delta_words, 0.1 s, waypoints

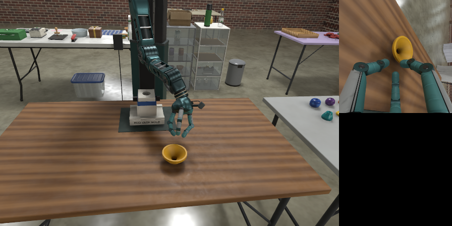R 63 548 707, -14 67 -73, -91 -38 -18, 28, tips 0 -25 152, 18 10 151, -18 10 151. Base. Camera 623, 2 54 84, 100 -5 0

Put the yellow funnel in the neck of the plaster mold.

R left 1 down 1 tipaway 0 open 6t500500500i504502501m496502501 B500500500
